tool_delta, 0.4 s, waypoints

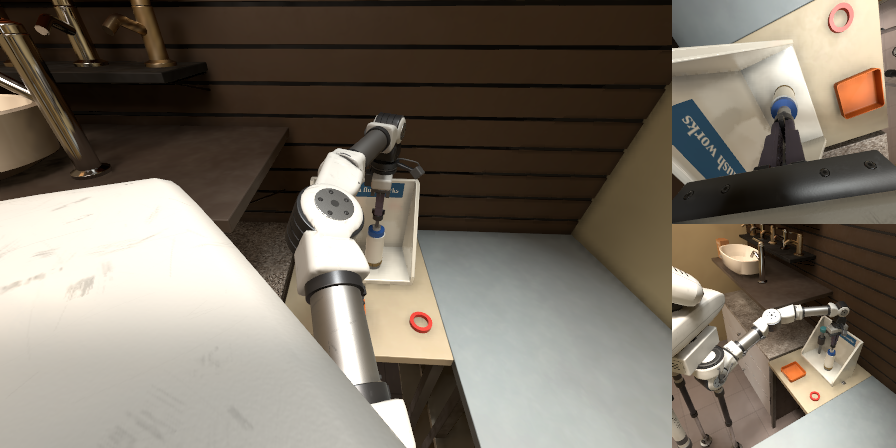R 120 413 630, -1 100 1, -22 1 -98, 6. Base. Head 50 36. Camera 1494, 0 59 81, 100 0 0

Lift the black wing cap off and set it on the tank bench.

R500500497501501460494 B500500500
